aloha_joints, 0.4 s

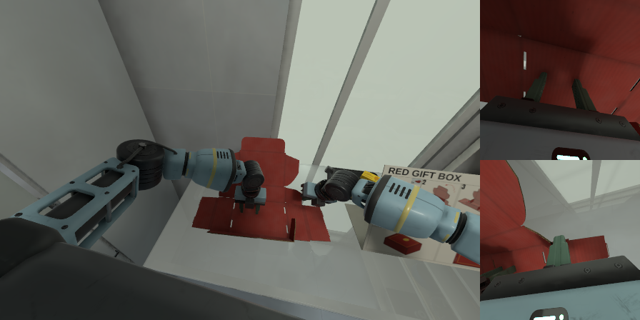R joints 84 35 -94 87 64 -50 56, 570 -138 51, 39 27 -88, 12 -96 -25, 0. L joints 92 17 -107 80 83 -69 73, 482 72 15, 1 0 -100, 13 -99 0, 51. Torso joints 500. Base. Head 14 40. Camera 115 19 595, 74 19 -65, 24 -97 0
[1.599, 0.292, -1.870, 1.395, 1.452, -1.197, 1.282, 0.46, 1.473, 0.611, -1.632, 1.524, 1.122, -0.867, 0.974, 0.00, 0.500, 0.000, 0.000, 0.000, 0.245, 0.705]

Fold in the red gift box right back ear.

[1.577, 0.286, -1.881, 1.375, 1.443, -1.176, 1.263, 0.47, 1.402, 0.650, -1.548, 1.623, 1.223, -0.719, 1.000, 0.00, 0.499, 0.000, 0.000, 0.000, 0.247, 0.705]
